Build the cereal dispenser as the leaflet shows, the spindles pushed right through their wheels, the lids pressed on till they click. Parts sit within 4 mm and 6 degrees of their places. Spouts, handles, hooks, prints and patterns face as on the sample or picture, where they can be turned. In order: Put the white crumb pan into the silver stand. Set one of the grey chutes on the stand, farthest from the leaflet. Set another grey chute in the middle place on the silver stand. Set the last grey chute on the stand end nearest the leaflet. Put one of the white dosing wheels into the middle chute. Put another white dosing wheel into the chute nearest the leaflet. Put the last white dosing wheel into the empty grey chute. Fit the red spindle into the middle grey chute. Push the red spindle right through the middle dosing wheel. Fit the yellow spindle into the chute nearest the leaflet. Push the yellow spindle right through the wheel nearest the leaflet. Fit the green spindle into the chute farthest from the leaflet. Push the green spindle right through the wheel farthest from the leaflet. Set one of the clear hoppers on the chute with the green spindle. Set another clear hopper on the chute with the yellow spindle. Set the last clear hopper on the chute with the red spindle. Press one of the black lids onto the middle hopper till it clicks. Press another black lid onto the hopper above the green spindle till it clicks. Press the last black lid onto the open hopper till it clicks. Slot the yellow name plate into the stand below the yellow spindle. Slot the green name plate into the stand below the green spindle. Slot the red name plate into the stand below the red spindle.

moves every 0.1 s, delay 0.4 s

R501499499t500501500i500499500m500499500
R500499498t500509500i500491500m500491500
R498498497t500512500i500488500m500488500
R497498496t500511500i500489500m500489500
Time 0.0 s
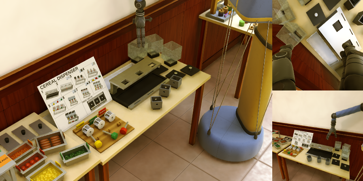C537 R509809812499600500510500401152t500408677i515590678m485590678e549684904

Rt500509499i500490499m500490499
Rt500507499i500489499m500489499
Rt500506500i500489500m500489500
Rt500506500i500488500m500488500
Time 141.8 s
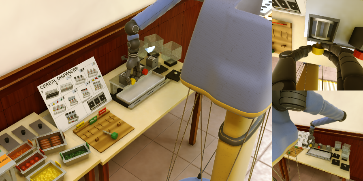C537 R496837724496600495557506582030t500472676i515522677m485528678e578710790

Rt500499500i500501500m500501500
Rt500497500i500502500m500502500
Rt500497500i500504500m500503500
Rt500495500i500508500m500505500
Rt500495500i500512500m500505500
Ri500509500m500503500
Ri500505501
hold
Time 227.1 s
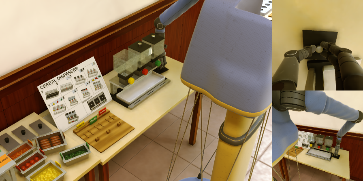C537 R545873823500600500565500424011t500485676i515518677m485519678e617706802

R505448506e518469507
R505443504e519466506
R504441503e518468505
R503442502e518469503
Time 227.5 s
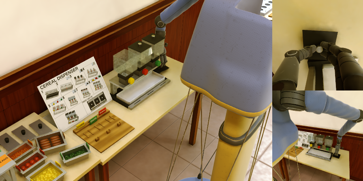C537 R546870823500600500565500424011t500485676i515518677m485519678e620702803

R502443501e515472502
R500442500e515473501
R500442499e514475501
R500441499e513473500
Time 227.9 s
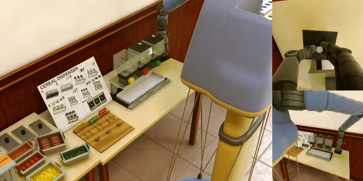C537 R548846826499600501565501424011t500485676i515518677m485519678e630688806

R500441498
R498441497499499499500
R496442493
R493444489500499499500e503477498
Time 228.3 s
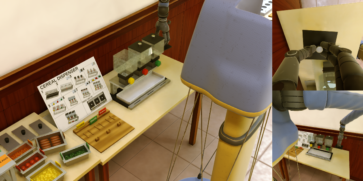C537 R548822827499600501565501424011t500485676i515518677m485519678e638675807

R487446482500498499500e497476498
R482450476e492477498
R477457468500498499500
R474462463
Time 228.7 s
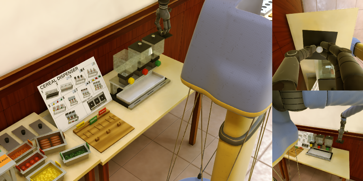C537 R548798826499600500566501425011t500485676i515518677m485519678e645665806

R472472459499498499500
R469478456499498500500e471489499
R468486454500498500500e468492499
R467489452500498500500e464493498
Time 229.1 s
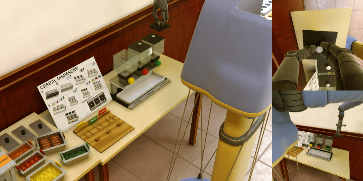C537 R541778817499600501568501426011t500485676i515518677m485519678e643655805

R468494452e462497497
R467497453499498500500e461498496
R468500453500498500500e458501495
R467502452500498500500e457502494
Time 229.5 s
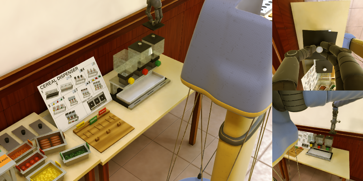C537 R529769799499600501569501428011t500485676i515518677m485519678e632650805

R468505453500498500500e457504493
R468507453e456504491
R468508453500498501500
R467509453
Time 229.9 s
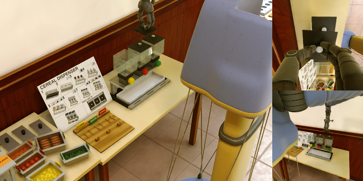C537 R517768782500600501571501430011t500485676i515518677m485519678e615648803

R468510453499498501500
R469511454499498500500e455509484
R470512456500498500500
R472514459
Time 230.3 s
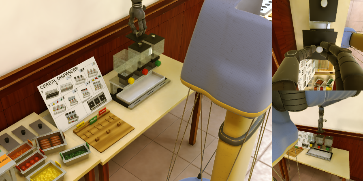C537 R502771760500600502573501432011t500485676i515518677m485519678e595648798

R480517469
R489517482
R496511493
R500505497
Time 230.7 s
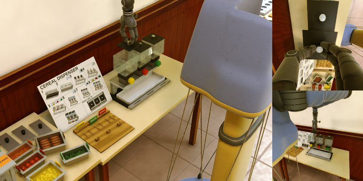C537 R488776742500600501575501434011t500485676i515518677m485519678e575652791

R501501499
R500500498
R499499498
hold
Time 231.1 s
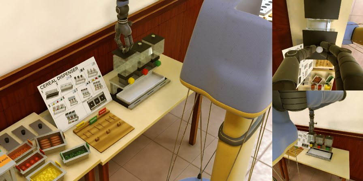C537 R482783733500600501575501434011t500485676i515518677m485519678e566657787

hold
hold
hold
hold
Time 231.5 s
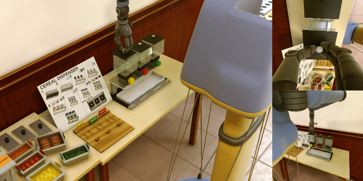C537 R482784733500600501575501434011t500485676i515518677m485519678e566658787

Rt500516493i500486495
R501498498
hold
hold
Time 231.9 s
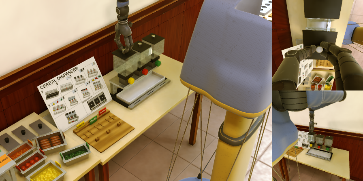C537 R482784733500600501575501434011t500485676i515518677m485519678e566658787

hold
R501499499
R502501500
R502502501
R503502501499500500500
R503501501
R503501502
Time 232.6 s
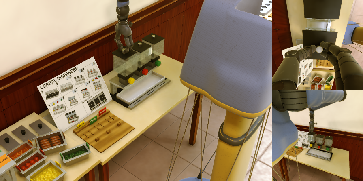C537 R483784733500600501575501434011t500485676i515517677m485519678e566658787

R502501501
R501503499
R501503498
R500503499e501502501
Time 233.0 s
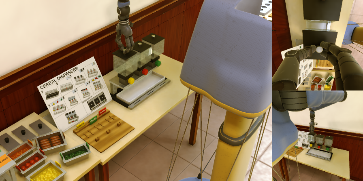C537 R484785734500600500575500434011t500485676i515517677m485519678e568659789

R500503499e499502500
R500503498e499503500
R500502498e499503500
hold
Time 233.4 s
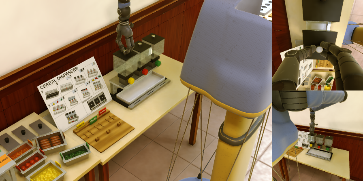C537 R484787735500600500575500434011t500485676i515517677m485519678e568660789

hold
hold
hold
R500502498
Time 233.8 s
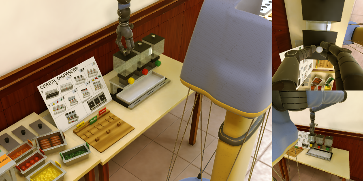C537 R484789735500600500575500434011t500485676i515517677m485519678e568660789

R500504498
R501506498
R501509498
R501511498
R501512498t500518492i500488495m500486495
hold
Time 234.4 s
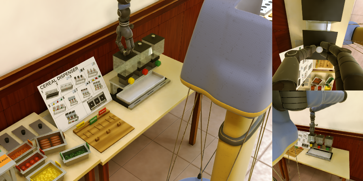C537 R484789735500600500575500434011t500485676i515517677m485519678e568660789

R501512498
R501512498
R501512498499500499500
hold
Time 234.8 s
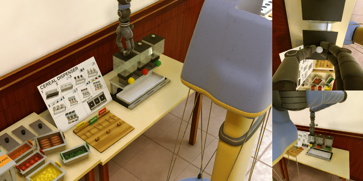C537 R484789735499600500575501434010t500485676i515517677m485519677e568661789

hold
R501508498t500513495i500490497m500488497
R501505498t500504498i500496499m500496499
R501502498t500499500i500501500m500501500
R502499498t500498500i500502500m500502500
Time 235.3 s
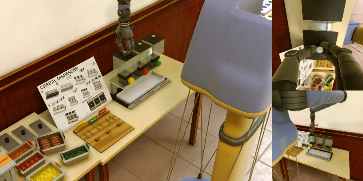C537 R484789735499600500575500434010t500486675i515518677m485520677e568661789

R502497498t500497500i500503500m500503500
R501495498t500496500i500504500m500504500
R501495497t500486500i500511500m500511500
Rt500487501i500512501m500511501
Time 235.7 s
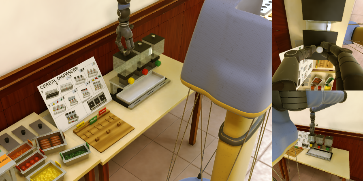C537 R484789735500600499575500434012t500485675i515519677m485521677e568661789

Ri500506501m500505501
R500499499i500501501m500499501
Rm500497500
hold
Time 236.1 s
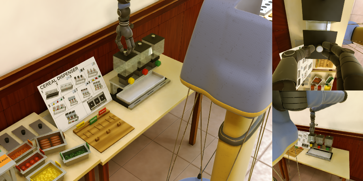C537 R484788735500600499575500434029t500476676i515526677m485528677e568660789

hold
R500499498
hold
hold
